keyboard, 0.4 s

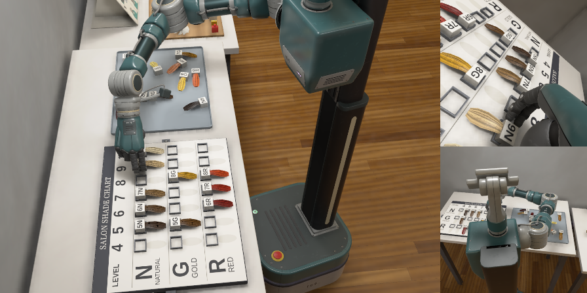R -226 1032 916, 0 100 0, 10 0 -100, 29, tips 15 26 125, 24 70 125, 6 70 125, -10 42 56, -22 42 51. Base. Camera 1070, 0 73 69, 100 0 0

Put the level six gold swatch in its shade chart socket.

> r6 z6 thumb 0 -1 0 ring 0 -1 6 little 0 -1 4
